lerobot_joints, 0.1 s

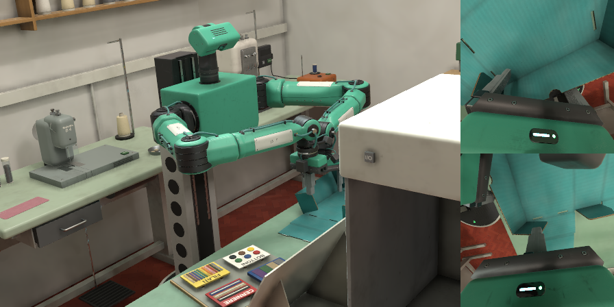R joints 93 34 -90 102 91 -90 -21, 576 -122 891, 2 1 -100, 100 -2 2, 0. L joints 90 21 -95 102 89 -84 45, 531 13 833, 0 -1 -100, -59 -81 0, 110. Torso joints 514. Base. Camera 1627 -1588 1650, -65 69 -32, 74 66 -8
{"right_j1.pos": 92.8, "right_j2.pos": 34.5, "right_j3.pos": -89.8, "right_j4.pos": 102.3, "right_j5.pos": 91.5, "right_j6.pos": -90.1, "right_j7.pos": -21.3, "right_grip.pos": 0, "left_j1.pos": 90.5, "left_j2.pos": 20.9, "left_j3.pos": -95.4, "left_j4.pos": 101.9, "left_j5.pos": 89.1, "left_j6.pos": -84.5, "left_j7.pos": 44.7, "left_grip.pos": 100, "t1.pos": 514.4, "forward.pos": 0.0, "left.pos": 0.0, "turn_left.pos": 0.0}

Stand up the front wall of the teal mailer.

{"right_j1.pos": 91.4, "right_j2.pos": 34.5, "right_j3.pos": -90.6, "right_j4.pos": 102.4, "right_j5.pos": 91.2, "right_j6.pos": -89.3, "right_j7.pos": -21.3, "right_grip.pos": 0, "left_j1.pos": 89.3, "left_j2.pos": 20.1, "left_j3.pos": -96.0, "left_j4.pos": 98.3, "left_j5.pos": 88.3, "left_j6.pos": -83.5, "left_j7.pos": 42.1, "left_grip.pos": 100, "t1.pos": 511.9, "forward.pos": 0.0, "left.pos": 0.0, "turn_left.pos": 0.0}
